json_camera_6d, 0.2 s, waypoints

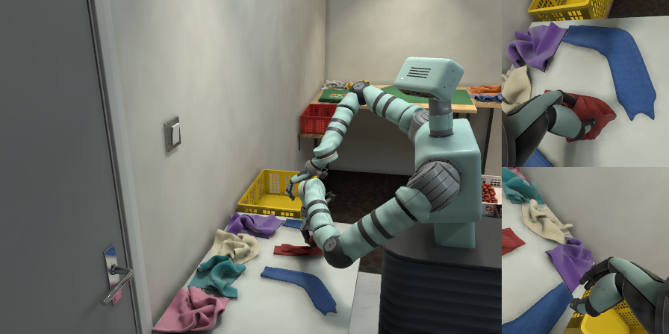R 178 115 1809, 3 93 36, -98 -5 21, 27, tips 13 20 104, 18 59 105, 3 59 105. L 227 264 1642, 44 89 -4, 59 -32 -74, 1, tips 18 -40 101, 17 -68 107, 2 -40 106. Base. Camera 997, -3 -93 -36
{"right": {"position": [0.178, 0.115, 1.809], "rotation": [-0.210, 0.362, -0.908, -0.977, -0.046, 0.207], "gripper": 0.027, "thumb": [0.013, 0.020, 0.104], "index": [0.018, 0.059, 0.105], "middle": [0.003, 0.059, 0.105]}, "left": {"position": [0.227, 0.264, 1.642], "rotation": [0.673, -0.307, 0.673, 0.591, -0.324, -0.739], "gripper": 0.001, "thumb": [0.018, -0.040, 0.101], "index": [0.017, -0.068, 0.107], "middle": [0.002, -0.040, 0.106]}, "base": [0.000, 0.000, 0.000]}

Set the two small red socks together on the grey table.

{"right": {"position": [0.178, 0.115, 1.809], "rotation": [-0.210, 0.362, -0.908, -0.977, -0.046, 0.207], "gripper": 0.026, "thumb": [0.013, 0.020, 0.105], "index": [0.018, 0.059, 0.105], "middle": [0.003, 0.059, 0.105]}, "left": {"position": [0.223, 0.263, 1.645], "rotation": [0.632, -0.324, 0.704, 0.584, -0.398, -0.707], "gripper": 0.000, "thumb": [0.015, -0.047, 0.098], "index": [0.017, -0.067, 0.107], "middle": [0.004, -0.031, 0.101]}, "base": [0.000, 0.000, 0.000]}
